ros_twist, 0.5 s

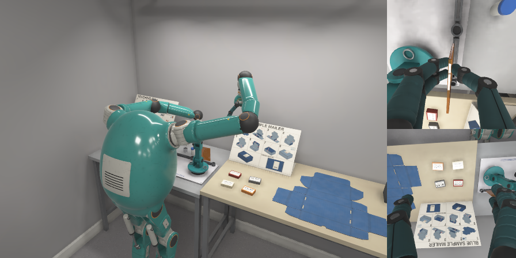R 306 -426 449, 0 1 -100, 0 100 1, 126, tips 0 -75 146, 12 74 147, -12 74 147. L 492 -70 113, -6 -7 -100, 100 0 -6, 0, tips 0 7 145, 12 -9 146, -12 -9 146. Base. Camera -992 -867 985, 80 45 -40, 49 -87 1

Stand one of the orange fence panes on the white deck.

right_twist: {linear: {x: 0.000, y: 0.000, z: 0.000}, angular: {x: 0.00, y: 0.00, z: 0.00}}
right_gripper: {position: 0.126}
right_thumb: {thumb_x: 0.000, thumb_y: 0.000, thumb_z: 0.000}
right_index: {index_x: 0.000, index_y: 0.000, index_z: 0.000}
right_middle: {middle_x: 0.000, middle_y: 0.000, middle_z: 0.000}
left_twist: {linear: {x: 0.013, y: 0.001, z: 0.000}, angular: {x: -0.03, y: 0.01, z: 0.00}}
left_gripper: {position: 0.000}
left_thumb: {thumb_x: 0.000, thumb_y: 0.000, thumb_z: 0.000}
left_index: {index_x: 0.000, index_y: 0.000, index_z: 0.000}
left_middle: {middle_x: 0.000, middle_y: 0.000, middle_z: 0.000}
cmd_vel: {linear: {x: 0.000, y: 0.000}, angular: {z: 0.000}}
